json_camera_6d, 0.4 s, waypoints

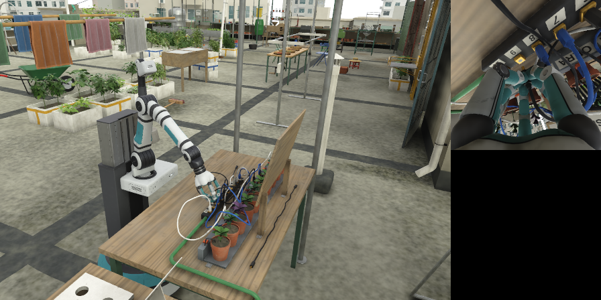R -60 245 1672, 41 90 16, 80 -27 -53, 7, tips 0 -7 139, 10 -2 144, 10 9 143, -11 9 143, -10 -3 144. Base. Camera 983, 3 -92 -40
{"arm": {"position": [-0.060, 0.245, 1.672], "rotation": [0.433, -0.341, 0.834, 0.804, -0.272, -0.529], "gripper": 0.007, "thumb": [0.000, -0.007, 0.139], "index": [0.010, -0.002, 0.144], "middle": [0.010, 0.009, 0.143], "ring": [-0.011, 0.009, 0.143], "little": [-0.010, -0.003, 0.144]}, "base": [0.000, 0.000, 0.000]}

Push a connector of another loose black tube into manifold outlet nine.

{"arm": {"position": [-0.059, 0.246, 1.673], "rotation": [0.432, -0.341, 0.835, 0.803, -0.277, -0.528], "gripper": 0.031, "thumb": [0.000, 0.015, 0.120], "index": [-0.033, 0.011, 0.095], "middle": [-0.017, -0.023, 0.100], "ring": [0.016, -0.022, 0.102], "little": [0.033, 0.011, 0.095]}, "base": [0.000, 0.000, 0.000]}
